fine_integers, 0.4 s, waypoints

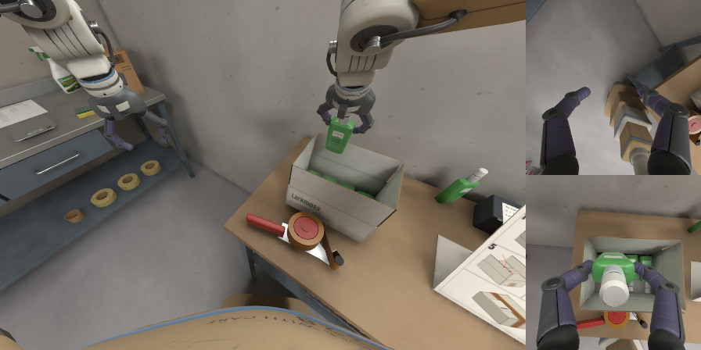R 512 -172 308, 48 -27 -84, -49 -87 0, 54, tips 0 -36 146, 0 35 146. L 441 334 280, 17 6 -98, 38 -92 0, 70, tips 0 44 146, 0 -43 146. Base. Head 4 48. Camera 97 7 563, 66 5 -75, 7 -100 0
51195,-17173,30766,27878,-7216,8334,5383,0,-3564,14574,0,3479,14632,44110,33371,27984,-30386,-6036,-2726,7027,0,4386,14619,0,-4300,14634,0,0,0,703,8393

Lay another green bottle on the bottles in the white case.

52578,-16985,22751,27810,-7145,8412,3859,0,-1918,14222,0,1032,14031,44157,33331,27970,-30377,-6030,-2719,6988,0,4439,14617,0,-4312,14632,0,7,3,708,8387
